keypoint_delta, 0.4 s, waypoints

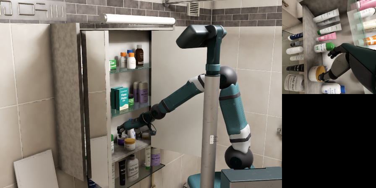R -64 532 1447, -16 83 53, -98 -18 0, 73, tips 15 3 125, 21 91 125, 4 91 125. Camera 623, 0 21 98, 100 0 0

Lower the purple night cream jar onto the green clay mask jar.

R480516562509471540499480528t500499500i500500500m500500500
